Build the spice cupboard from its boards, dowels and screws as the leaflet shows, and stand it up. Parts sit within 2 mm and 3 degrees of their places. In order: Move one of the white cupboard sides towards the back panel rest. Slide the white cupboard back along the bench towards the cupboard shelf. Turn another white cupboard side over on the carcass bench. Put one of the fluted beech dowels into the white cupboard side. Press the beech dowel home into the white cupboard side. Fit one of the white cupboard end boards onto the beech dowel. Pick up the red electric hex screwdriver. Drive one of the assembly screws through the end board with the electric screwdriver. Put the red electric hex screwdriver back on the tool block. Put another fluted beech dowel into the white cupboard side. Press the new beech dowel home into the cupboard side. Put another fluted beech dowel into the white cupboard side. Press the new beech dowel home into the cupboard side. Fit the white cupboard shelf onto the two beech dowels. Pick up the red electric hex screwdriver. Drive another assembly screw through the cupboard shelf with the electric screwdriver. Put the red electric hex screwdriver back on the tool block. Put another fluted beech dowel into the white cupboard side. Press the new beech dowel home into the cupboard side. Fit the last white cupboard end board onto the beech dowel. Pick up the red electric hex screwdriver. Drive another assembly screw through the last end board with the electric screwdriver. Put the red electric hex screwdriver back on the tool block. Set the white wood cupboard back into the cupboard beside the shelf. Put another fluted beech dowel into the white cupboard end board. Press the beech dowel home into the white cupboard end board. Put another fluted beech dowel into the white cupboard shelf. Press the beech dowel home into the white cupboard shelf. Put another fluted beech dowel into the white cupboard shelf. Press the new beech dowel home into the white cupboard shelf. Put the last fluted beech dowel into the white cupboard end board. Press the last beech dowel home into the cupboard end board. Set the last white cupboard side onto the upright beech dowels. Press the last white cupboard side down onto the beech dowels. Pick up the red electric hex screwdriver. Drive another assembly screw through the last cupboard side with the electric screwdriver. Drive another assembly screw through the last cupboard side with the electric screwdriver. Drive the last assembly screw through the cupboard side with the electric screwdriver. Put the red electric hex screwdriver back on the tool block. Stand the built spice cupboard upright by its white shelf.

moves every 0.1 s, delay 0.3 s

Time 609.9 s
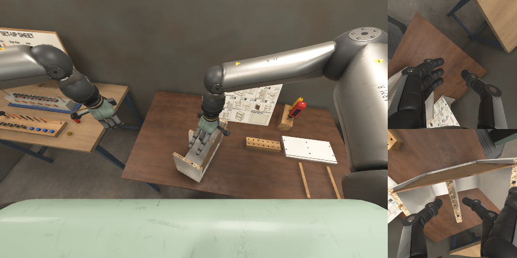C558 R517644336500600500438500422039t500471645i523602629m500528647r477601631e583542324 L414625347492597524457475587034t500526645i523475647m500475647r477475646e369532282 E500557

hold
hold
R502500499
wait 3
R510492500t500504500m500496500r500502498
R521484501t500506500m500494500
R538481503
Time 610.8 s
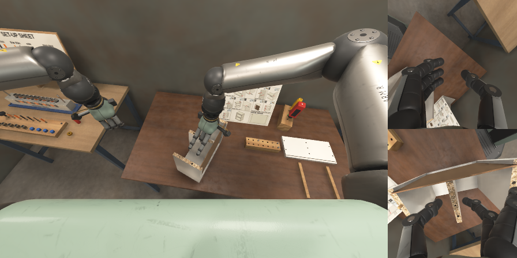C558 R518645336500600500438500422039t500471645i523602629m500528647r477601631e583542324 L414625347492597524457475587034t500526645i523475647m500475647r477475646e369532283 E500557

R552483504500501500500t500506500m500494500
R560486505500502500500t500502499m500497499r500502498
R561490506500503500500t500506498i500497503m500492497r500500499e546493472
R561494506500506500500t500501500i500500499m500499500r500502498e540495471
R561497506500508500500t500503499i500499501m500496499r500502498
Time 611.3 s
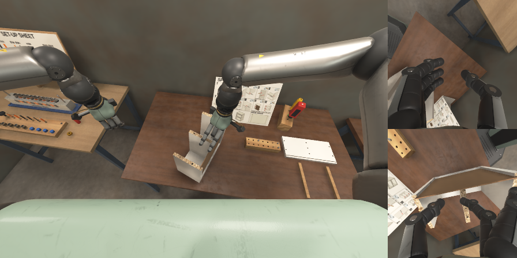C558 R533638337500600500438500422028t500476645i523602629m500522647r477600631e598538318 L415625347493597524457475587034t500526645i523475647m500475647r477475646e369532283 E500557

R562498506500508499500t500505499i500497503m500493498r500500499
R562500505500508499500t500499500i500502498m500501500r500504496
R562500505500508500500t500502500i500502498m500498500r500504497
R562502506500508500500t500498501i500504497m500505502r500504496e523504472
R559509506501507499500r500504496e517505478
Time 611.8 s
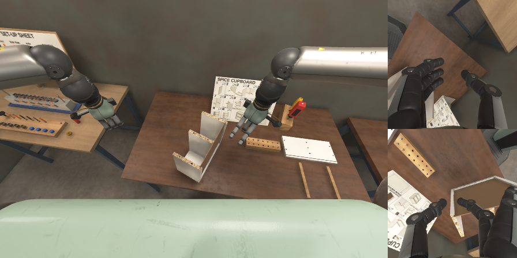C558 R565634342500600500429500429018t500480644i523599632m500516645r477598633e621536301 L414624347492597524457475587034t500526645i523475647m500475647r477475646e369532283 E500557

R556518506501507499500r500503497e513510483
R549531504500505499500e507514491
R540542503500503500500e502517499
R532550503i500502498
R527554503
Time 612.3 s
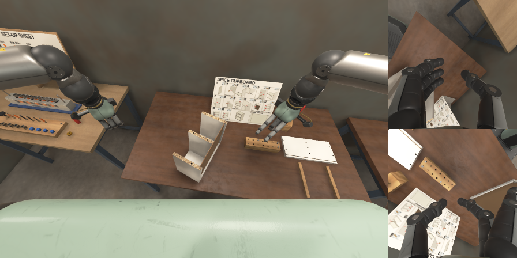C557 R598639346500600500420500440020t500480645i523602630m500518646r477601630e634540287 L414624348492597525457475587034t500526645i523475647m500475647r477475646e368532283 E500557

R525556502
R524553502e492530512
R521550501
R518543501
R512530501
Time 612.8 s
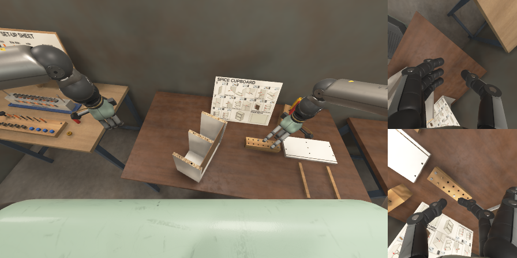C558 R616666347499600499418499442021t500480645i523601631m500518646r477602629e633551289 L414624347492597524457475587034t500526645i523475647m500475647r477475646e368532283 E500557

R508518500501500499500
R503508500
R500502499
hold
hold
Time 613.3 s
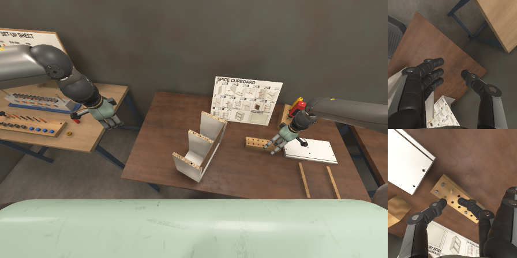C558 R625686348500600500418500442021t500480645i523601631m500518646r477602629e629562293 L414624347492597524457475587034t500526645i523475647m500475647r477475646e368532282 E500557

hold
hold
R499499499
R498498499
hold
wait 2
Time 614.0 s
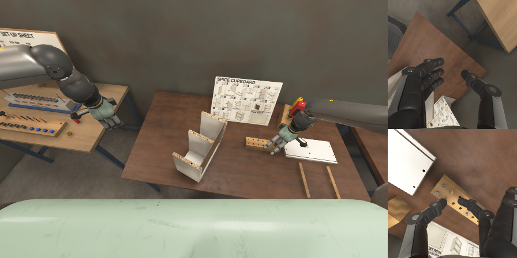C558 R625687348500600500418500442021t500480645i523601631m500518646r477602629e628563293 L414624347492597524457475587034t500526645i523475647m500475647r477475646e368532283 E500557

R500507499
R500515499
R499517499
R499515500
R499513499
R500510499
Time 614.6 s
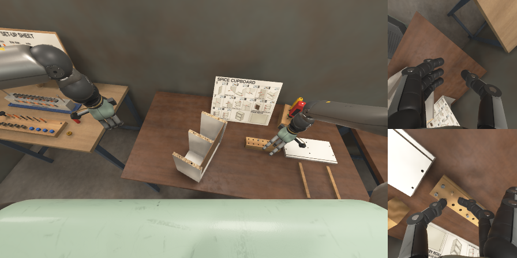C557 R625690349500600500418500442021t500480645i523601631m500518646r477602629e627565294 L414624348492597524457475587034t500526645i523475647m500475647r477475646e368532283 E500557

R500510498
R499509499
R499505499
hold
hold
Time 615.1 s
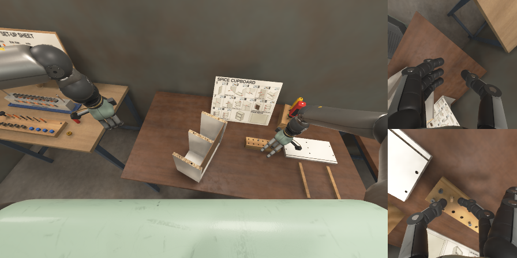C558 R625697349500600500418500442021t500480645i523601631m500518646r477602629e624570296 L414624347492597524457475587034t500526645i523475647m500475647r477475646e368532283 E500557

hold
Rt500503500i500502498m500497500
Rt500504500m500496500
Rt500504500m500496500
Rt500504500i500502498m500496500
Rt500504500m500496500
Rt500504500m500496500
Rt500504500m500496500
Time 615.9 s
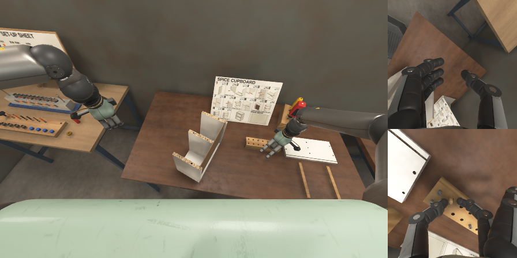C558 R625699349500600500418500442015t500483645i523601631m500515646r477602629e624571296 L414624347492597524457475587034t500526645i523475647m500475647r477475646e368532283 E500557

Rt500504500m500496500
Rt500504500m500495500
Rt500501499i500502498m500497498
Rt500504498i500499500m500492496r500496503
Rt500505497i500496503m500490495r500494505
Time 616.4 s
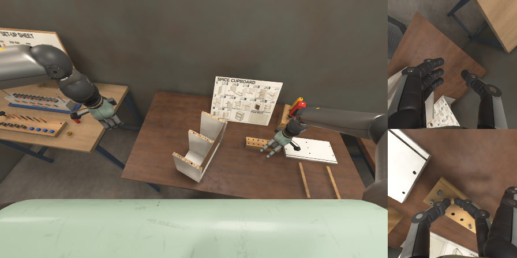C558 R625699349500600500418500442006t500487645i523600631m500511647r477602629e624571296 L414624347492597524457475587034t500526645i523475647m500475647r477475646e368532283 E500557

Rt500506497i500494505r500494505
Rt500506498i500495504r500494505
Ri500497502r500494505
Ri500497502r500493505
Rr500493504
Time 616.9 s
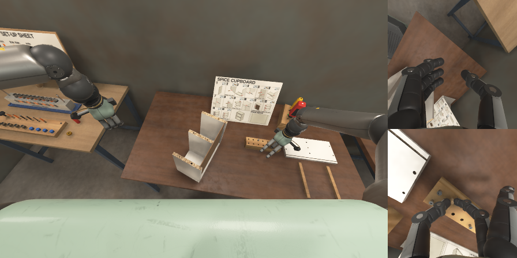C558 R625699349500600500418500442003t500488644i523594637m500509646r477597633e624571296 L414624347492597524457475587034t500526645i523475647m500475647r477475646e368532283 E500557

R500497499i500497502r500493504
R500492499r500493504
R500488499r500493504
R500486499r500493504
R500485498
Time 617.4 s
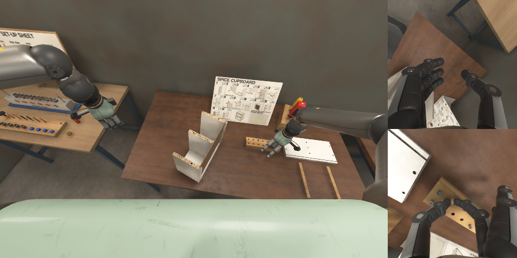C558 R625698349500600500418500442003t500488645i523590640m500509646r477588640e624571296 L414624347492597524457475587034t500526645i523475647m500475647r477475646e368532283 E500557

R500484499
R499488499
hold
R500498499
hold
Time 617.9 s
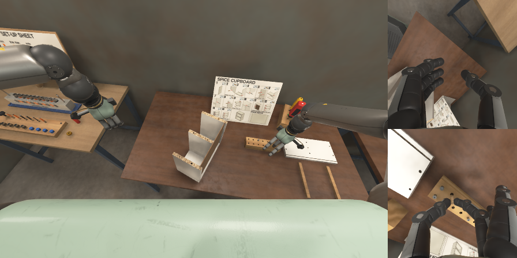C558 R625691349500600500418500442003t500488645i523588641m500509646r477580645e627566294 L414624347492597524457475587034t500526645i523475647m500475647r477475646e368532283 E500557

hold
R494490498
R487479498e503486500
R479465498
R472455498
R469449498
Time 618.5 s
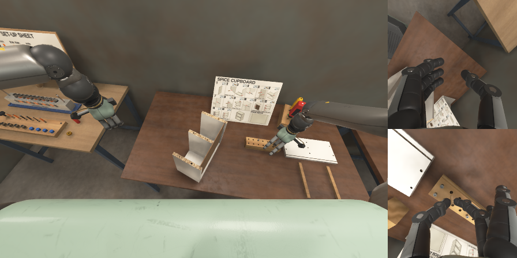C558 R624688348500600500418500442003t500488645i523588641m500509646r477579645e628564293 L414624347492597524457475587034t500526645i523475647m500475647r477475646e368532282 E500557

R466446498499500500500
R463447498499499500500
R460452497i500499500m500492497r500499500e496479506
R452460497499497501500
R444469498498495501500
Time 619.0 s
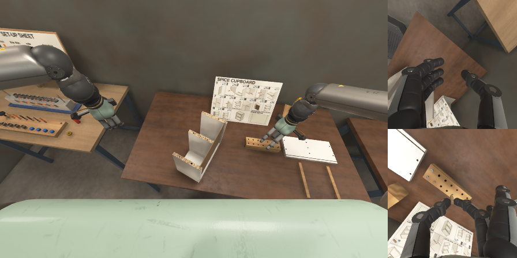C557 R609665348500600501418500442003t500488645i523588641m500509646r477579645e632552289 L414624347492597524457475587034t500526645i523475647m500475647r477475646e368532283 E500557

R439480497498493501500i500496502
R436488498498492501500i500495503e472494532
R435493497498492501500e467495534
R437494497499492501500e464496533
R437495496499492501500
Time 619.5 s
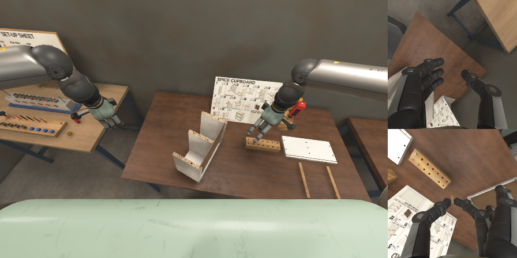C557 R582646347499600499423499436003t500489645i523586641m500510646r477578645e627545297 L414624348492597524457475587034t500526645i523475647m500475647r477475646e368532283 E500557

R436495496499492502500e455494531
R436495496499492502500e453491528
R437494497499492502500e450493525
R437494497499492502500e449499522
R438494497499492502500e450500518
